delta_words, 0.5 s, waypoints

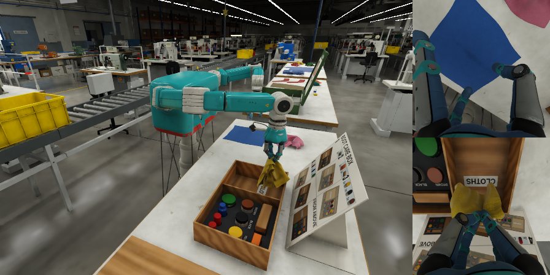R 253 423 706, 1 100 0, 94 -1 33, 5, tips 0 -6 124, 5 0 127, 0 13 126, -12 0 125. L 305 457 1284, 1 100 0, 90 -1 -43, 50, tips 0 32 123, 92 0 112, 0 -31 123, -95 0 110. Base. Camera 616, 0 43 90, 100 1 0

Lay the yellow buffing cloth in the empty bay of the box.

R right 4 down 28 near 2 tipaway 0 close 5t500514492i474500485m500476486r522500487 L right 0 open 1t500500500i504500496m500499500r498500499 B500500500
